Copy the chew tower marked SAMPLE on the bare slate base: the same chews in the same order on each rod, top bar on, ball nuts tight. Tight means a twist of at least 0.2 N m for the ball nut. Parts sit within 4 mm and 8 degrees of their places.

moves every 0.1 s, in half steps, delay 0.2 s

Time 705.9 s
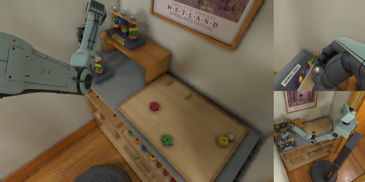C550 R428626438500600499437501577018t519537648i530574649m509574649r487551568e442600337

R500502498500574498500
R500502498500574498500
R500502498500572498500
R500502498500572498500
R500502498500574500500
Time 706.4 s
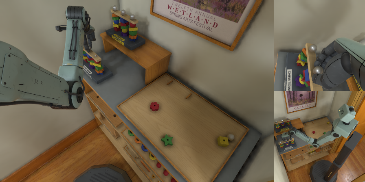C550 R428626438499600499495501600018t519537648i530574649m509574649r487551568e436604330

R500502498500574500500
R500502498498574498500t502511497i499493498
R500502498498576498500
R498502498498580498500
R498502498498576498500
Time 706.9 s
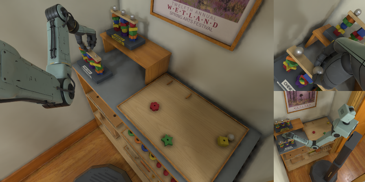C550 R428627438498600500567501575018t519537648i530574649m509574649r487551568e426601335

R498502498498566500500
R500500498498548500500
R500500498498522500500
hold
hold
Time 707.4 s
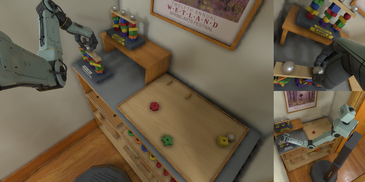C550 R428627438499600501597501525018t520537648i531574649m509574649r487551568e420592346

R498500500498496500500t501508498i499495499m499496499
R498498500498490500500t500503500i500498500m500499500
R498498500500474500500t500499500i500501500m501500500
R498498500500456500500m501500500
R498498498500436500500t500499499m500501499
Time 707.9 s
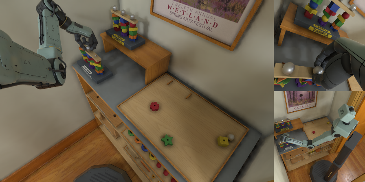C550 R428626438499600500596501527019t520536648i531575650m508574650r487551568e420593345

R500500500502424500500t500499500i500500499
R500500500502420500500t500497500i500501499m500502499
R500498500502422500500t500498500i500502500
R500500500502426500500t500499500m500501500
R502500500502428500500
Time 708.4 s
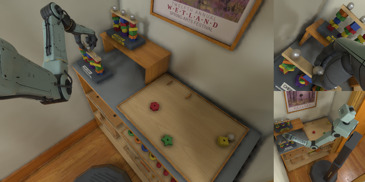C550 R428626438500600499557500582025t520534648i531577649m509577649r487551568e428603332

R502500498502428502500
R502500498502430502500
R502500500502430502500r500499501
R502500500500430502500
R502500500500428502500
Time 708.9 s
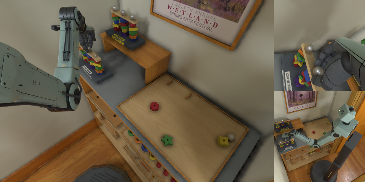C550 R428626438501600501498499600026t520533648i531578650m509578649r487551568e435605329

R502500500500428502500m500501500r500500501
R504502500500426502500r500499505
R504500502500424502500i500501500r500498507
R502500502498424502500m499501500r500498508
R502500500498422502500r500499506
